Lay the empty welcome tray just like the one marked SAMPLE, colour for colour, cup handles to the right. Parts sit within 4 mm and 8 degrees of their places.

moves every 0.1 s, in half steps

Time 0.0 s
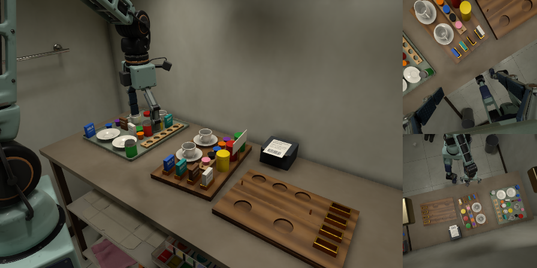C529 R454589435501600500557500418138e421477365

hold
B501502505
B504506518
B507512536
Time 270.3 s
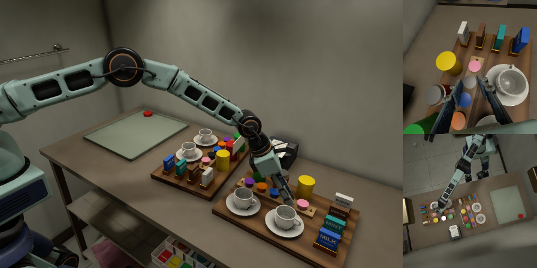C529 R562643413550586493488499401042e449541414

R500482500
R502466501
R499446504
R492424509
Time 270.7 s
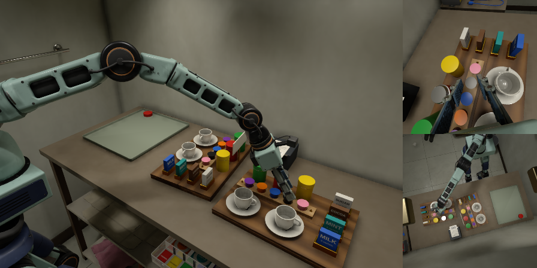C529 R562636413550586493488499401042e448537414

R485408519500496500517
R476402529500494500500
R464414543500492500500
R456424560500490500500
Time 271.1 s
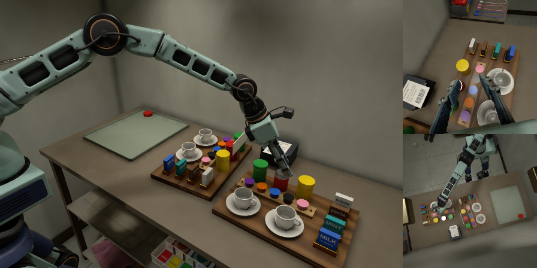C529 R558619418551586495491499400055e440521416

R444440571500486500500
R438458578498484499500
R434476583500484497500
R433490587501484498500
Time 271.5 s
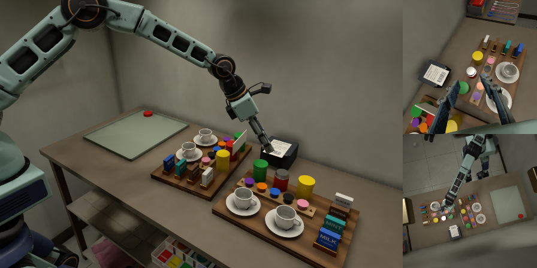C529 R544606436553585501503499400059e429508422

R432498586500484500500
R432500586500484500500
R432500586501484498500
R432500586501482498500
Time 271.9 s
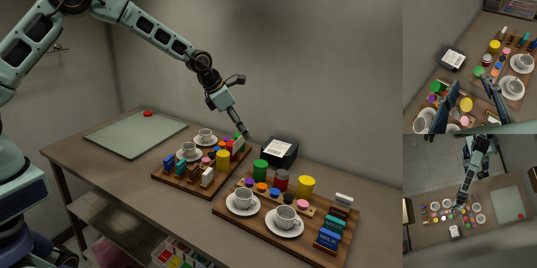C529 R530606455554584508516499401059e419502428

R433500585500482497500
R432500586501484498500
R432502586500484500500
R434500586501484498500
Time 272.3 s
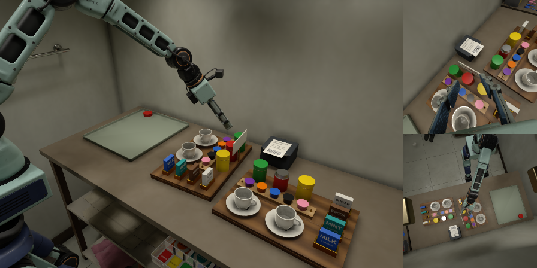C529 R517606472554583514527499404059e410498434

R433500585501482498500
R432500586501482498500
R433500585501484498500
R430502588501484498500
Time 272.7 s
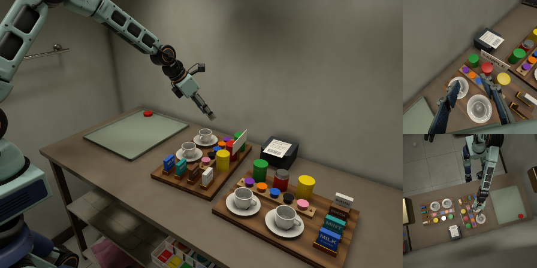C529 R500606493553582522540499408059e402497439

R430500588501482498500
R432500586501482498500
R434500586501484498500
R433500585501484498500
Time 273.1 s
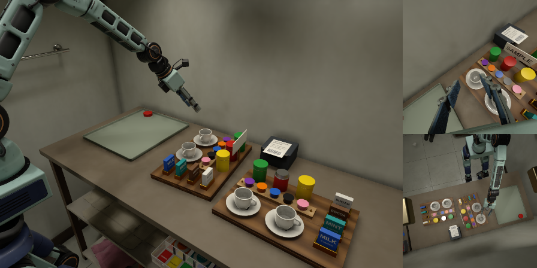C529 R485606512550581529551499414059e394498445

R433500585501482498500
R433500585501482498500
R433500585501484498500
R430500588503484497500
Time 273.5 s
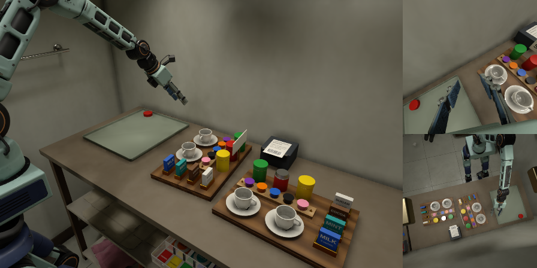C529 R470606531547580536562499421059e387501451

R432502586504482498500
R434500586503482500500
R433500587501482498500
R432500586501482498500
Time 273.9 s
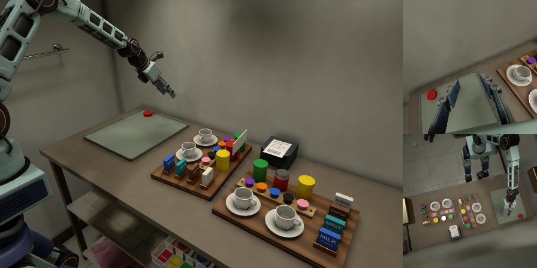C529 R456606550543579543571499430059e382505457

R429500586503482500500
R433498585504484498500
R432504586504484498500
R432510586504482498500
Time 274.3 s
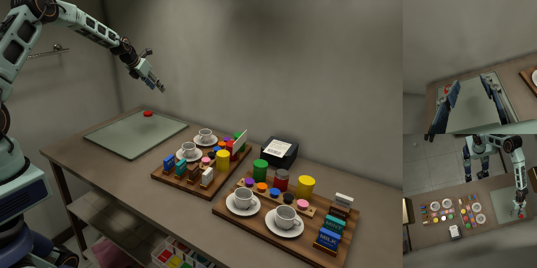C529 R441606569538578549580499439059e379512463

R437522583503484500500
R441538578501484498500
R443556572501486498500
R450574560504488498500
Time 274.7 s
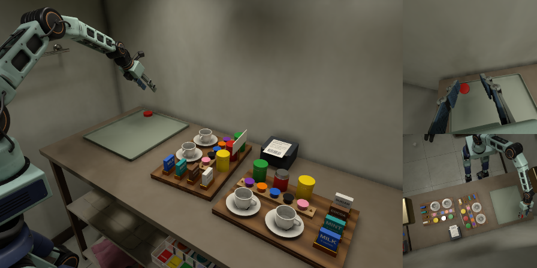C529 R427615586533578554586498449059e377526472

R467564540504492498500
R488532518503496500500
R497504503502498501500
R503498497
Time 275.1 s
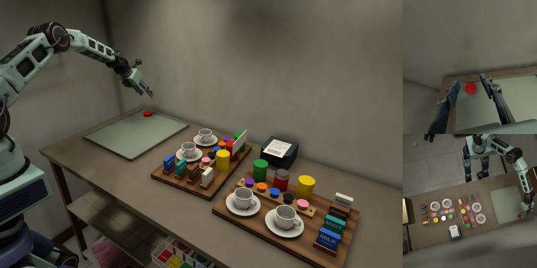C529 R423623592531577556588499452059e376534475

hold
R498524506
R489564517500496500500
R486592517
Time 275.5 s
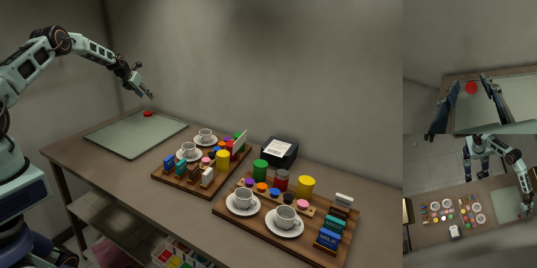C529 R422629593530577556589499454059e377539477

R493590512501498498500
R495568506
R497546503
R499526502
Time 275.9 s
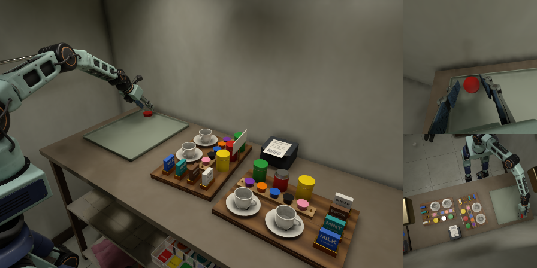C529 R420645595530576557589499454059e377552479

hold
R500500500
hold
hold
hold
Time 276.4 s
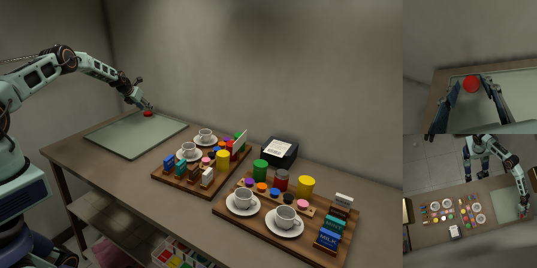C529 R420646595530576557589499454059e377553479

R498514499
R498526499
R500528500
R500518500
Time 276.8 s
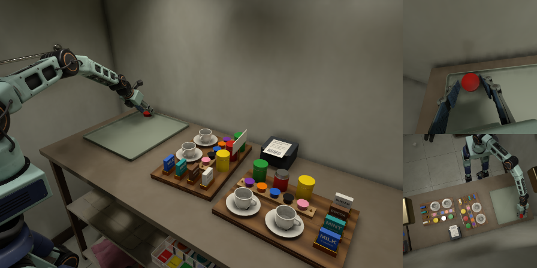C529 R420650595530576557589499454059e377556480

R500508500
R500504500
hold
hold
R500500500500500500485
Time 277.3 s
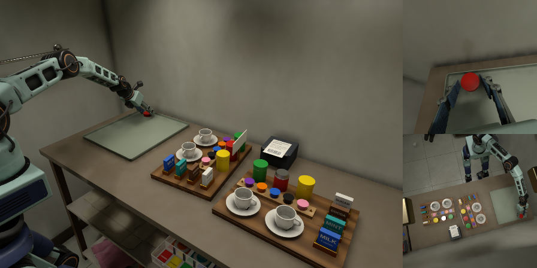C529 R420651595530576557589499454059e377557480

hold
hold
hold
hold
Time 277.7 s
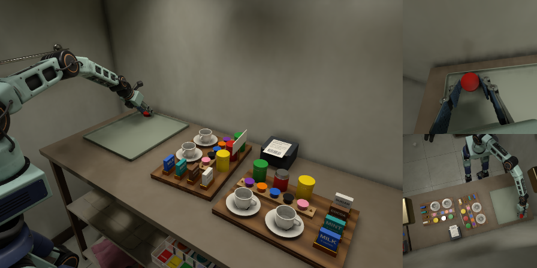C529 R420651595530576557589499454050e377557480

hold
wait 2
R500488500
R501474498
R500450497
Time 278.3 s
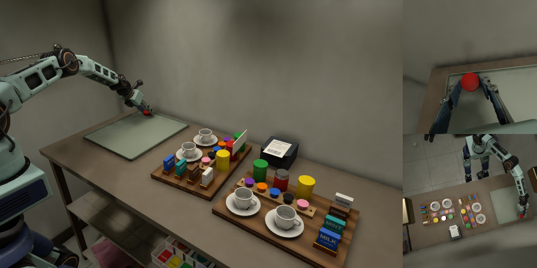C529 R420649595530576557589499455050e377554480

R501430496
R505410491
R511400483
R520398475
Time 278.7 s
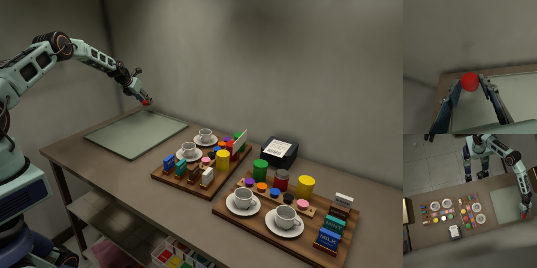C529 R421631593530576558589499455050e376539477

R528402466
R538414454499502502500
R547424443
R559442432500502500500
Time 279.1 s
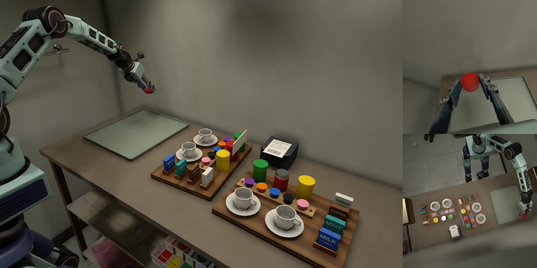C529 R430611583531576557589499454050e380520468

R563462427500502500500
R569478422
R570490421499502502500
R572498419499504502500
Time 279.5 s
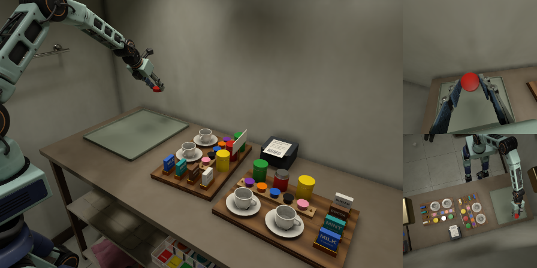C529 R444606566531576557588499452050e389508457

R572500419
R570500418498504499500
R571500416
R569500419499502502500
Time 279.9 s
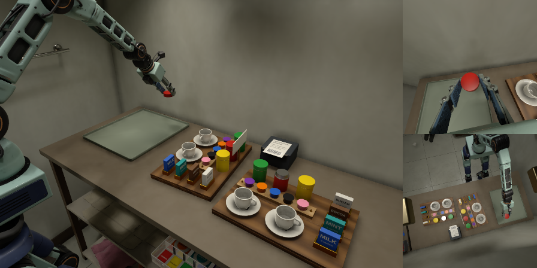C529 R459606548533576556587499450050e399502446

R572500419499502502500
R570500421500502500500
R570500421500502500500
R572500419500502500500
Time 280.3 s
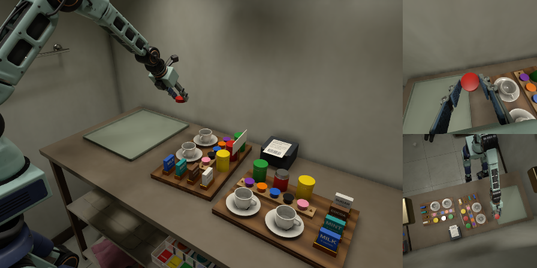C529 R475606530534576555586499449050e411499433

R573502418499502502500
R572500419500504500500
R570500418
R569500419500502500500
